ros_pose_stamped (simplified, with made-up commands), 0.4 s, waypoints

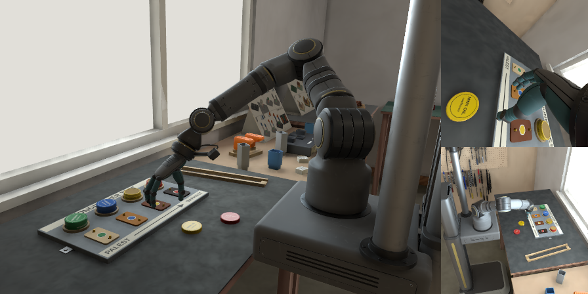R 446 103 71, 1 0 -100, 46 89 0, 63, tips 13 1 105, 18 77 105, 3 76 105. Base. Camera -66 758 453, 46 -84 -28, -87 -49 2
pose: {position: {x: 0.4456, y: 0.1025, z: 0.0706}, orientation: {x: 0.237, y: 0.972, z: 0.001, w: 0.003}}
gripper: {position: 0.0627}
thumb: {thumb_x: 0.0128, thumb_y: 0.0014, thumb_z: 0.1045}
index: {index_x: 0.0176, index_y: 0.0773, index_z: 0.1050}
middle: {middle_x: 0.0035, middle_y: 0.0763, middle_z: 0.1053}
base: {forward: 0.0000, left: 0.0000, turn_left: 0.000}

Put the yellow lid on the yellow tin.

pose: {position: {x: 0.3812, y: 0.0867, z: 0.0427}, orientation: {x: 0.224, y: 0.975, z: 0.000, w: -0.001}}
thumb: {thumb_x: 0.0129, thumb_y: 0.0016, thumb_z: 0.1046}
index: {index_x: 0.0173, index_y: 0.0773, index_z: 0.1049}
middle: {middle_x: 0.0030, middle_y: 0.0770, middle_z: 0.1052}
base: {forward: 0.0001, left: -0.0002, turn_left: 0.000}
